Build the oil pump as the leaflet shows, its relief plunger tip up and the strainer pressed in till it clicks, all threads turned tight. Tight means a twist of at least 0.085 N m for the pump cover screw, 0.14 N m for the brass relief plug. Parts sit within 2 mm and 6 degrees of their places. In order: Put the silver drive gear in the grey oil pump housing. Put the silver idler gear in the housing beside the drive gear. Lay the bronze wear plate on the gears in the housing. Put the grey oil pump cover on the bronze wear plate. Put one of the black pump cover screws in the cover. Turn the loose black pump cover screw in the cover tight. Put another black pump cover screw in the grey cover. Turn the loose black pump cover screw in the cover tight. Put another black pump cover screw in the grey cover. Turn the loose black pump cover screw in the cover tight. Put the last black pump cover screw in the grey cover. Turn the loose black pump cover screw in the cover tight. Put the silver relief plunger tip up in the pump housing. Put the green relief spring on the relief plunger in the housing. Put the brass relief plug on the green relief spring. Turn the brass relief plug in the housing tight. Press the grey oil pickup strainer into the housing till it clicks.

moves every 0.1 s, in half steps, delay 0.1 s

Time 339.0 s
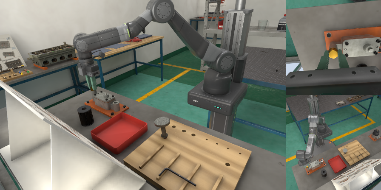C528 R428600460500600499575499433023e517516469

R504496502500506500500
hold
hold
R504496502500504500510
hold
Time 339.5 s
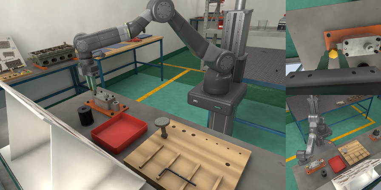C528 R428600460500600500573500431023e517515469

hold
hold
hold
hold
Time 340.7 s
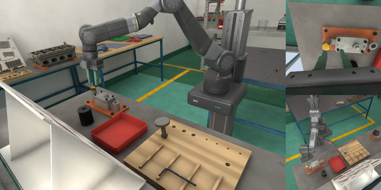C528 R435590453486599499588512455033e530503467

R550488446504440524500
R548490446504440524500
R550490446504440522500
R552492446505440520500
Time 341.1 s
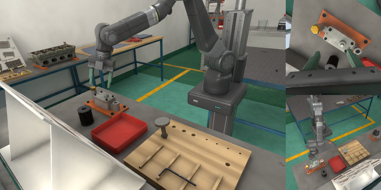C528 R445588441471595492596529499072e544493466

R554494444507440519500
R554494444507440517500
R554494444509442515500
R554494446511442513500
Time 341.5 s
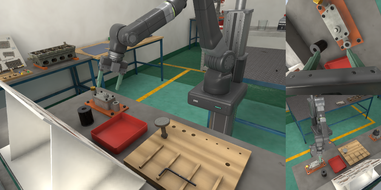C528 R456587428463592483581540542072e554488465

R556496446513442511500
R556496446515442511500
R556498446517442511500
R556496448519442509500
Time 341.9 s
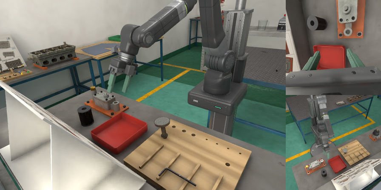C528 R467586418464591478555540574072e560486464

R556496450519444509500
R556498450519444509500
R556500450519444509500
R556498448519444511500
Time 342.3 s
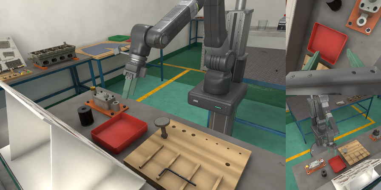C528 R480586405467592477510528596072e566485461

R556498448517442511500
R556500448515442509500
R556502448513442509500
R558502445507440508500
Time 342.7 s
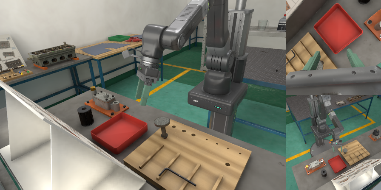C528 R493586393471592474466515593072e571485458

R560502445502440506500
R554504450500446504500
R545506457498454502500
R534508467496464500500
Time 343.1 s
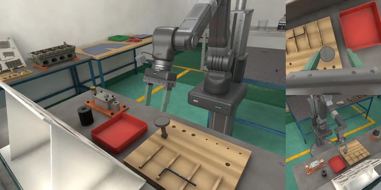C528 R504588381480592465431512571072e573485456

R524508478494474498500
R517512487496486498500
R510514495498494498500
R504510500
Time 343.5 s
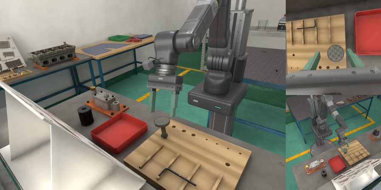C528 R508590378485591461423514562072e572485455

hold
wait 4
R500500504
hold
hold
